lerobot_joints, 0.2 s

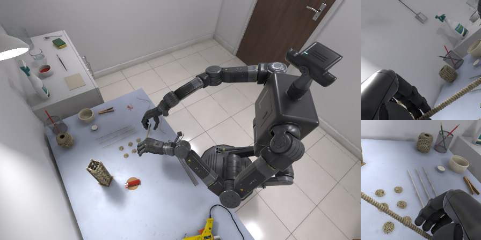R joints 75 3 -80 56 -128 49 -120, 639 96 124, -3 35 -94, 100 9 0, 30, tips 14 24 124, 20 69 125, 4 69 125, -13 70 121, -28 71 109. L joints 31 31 -25 100 -1 -49 27, 634 262 173, 60 17 -78, -80 15 -58, 3, tips 16 -36 125, 22 -54 126, 4 -54 125, -12 -49 122, -28 -50 109. Torso joints 287. Camera 444 640 1064, 3 -56 -83, -98 -18 9
{"right_j1.pos": 75.2, "right_j2.pos": 3.1, "right_j3.pos": -79.7, "right_j4.pos": 55.6, "right_j5.pos": -128.0, "right_j6.pos": 49.3, "right_j7.pos": -119.6, "right_grip.pos": 31, "right_thumb_x.pos": 14.5, "right_thumb_y.pos": 24.3, "right_thumb_z.pos": 124.1, "right_index_x.pos": 20.5, "right_index_y.pos": 69.3, "right_index_z.pos": 124.9, "right_middle_x.pos": 3.5, "right_middle_y.pos": 69.3, "right_middle_z.pos": 125.3, "right_ring_x.pos": -12.5, "right_ring_y.pos": 70.1, "right_ring_z.pos": 121.4, "right_little_x.pos": -27.7, "right_little_y.pos": 71.0, "right_little_z.pos": 109.5, "left_j1.pos": 31.1, "left_j2.pos": 31.2, "left_j3.pos": -25.5, "left_j4.pos": 100.1, "left_j5.pos": -1.0, "left_j6.pos": -48.6, "left_j7.pos": 27.4, "left_grip.pos": 3, "left_thumb_x.pos": 15.6, "left_thumb_y.pos": -35.9, "left_thumb_z.pos": 124.5, "left_index_x.pos": 21.5, "left_index_y.pos": -53.7, "left_index_z.pos": 125.7, "left_middle_x.pos": 4.3, "left_middle_y.pos": -53.8, "left_middle_z.pos": 125.0, "left_ring_x.pos": -12.4, "left_ring_y.pos": -48.8, "left_ring_z.pos": 121.7, "left_little_x.pos": -28.0, "left_little_y.pos": -50.1, "left_little_z.pos": 109.2, "t1.pos": 287.0}

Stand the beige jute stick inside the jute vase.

{"right_j1.pos": 75.4, "right_j2.pos": 3.3, "right_j3.pos": -79.6, "right_j4.pos": 55.9, "right_j5.pos": -127.8, "right_j6.pos": 49.6, "right_j7.pos": -119.6, "right_grip.pos": 33, "right_thumb_x.pos": 15.0, "right_thumb_y.pos": 21.7, "right_thumb_z.pos": 124.1, "right_index_x.pos": 21.0, "right_index_y.pos": 71.9, "right_index_z.pos": 124.9, "right_middle_x.pos": 3.5, "right_middle_y.pos": 71.8, "right_middle_z.pos": 125.3, "right_ring_x.pos": -12.5, "right_ring_y.pos": 72.7, "right_ring_z.pos": 121.4, "right_little_x.pos": -27.7, "right_little_y.pos": 74.5, "right_little_z.pos": 109.4, "left_j1.pos": 31.1, "left_j2.pos": 31.2, "left_j3.pos": -25.5, "left_j4.pos": 100.1, "left_j5.pos": -1.0, "left_j6.pos": -48.6, "left_j7.pos": 27.3, "left_grip.pos": 0, "left_thumb_x.pos": 15.6, "left_thumb_y.pos": -49.7, "left_thumb_z.pos": 120.1, "left_index_x.pos": 20.3, "left_index_y.pos": -44.7, "left_index_z.pos": 122.6, "left_middle_x.pos": 4.5, "left_middle_y.pos": -51.0, "left_middle_z.pos": 123.9, "left_ring_x.pos": -12.1, "left_ring_y.pos": -45.8, "left_ring_z.pos": 120.4, "left_little_x.pos": -27.7, "left_little_y.pos": -50.9, "left_little_z.pos": 109.2, "t1.pos": 287.0}
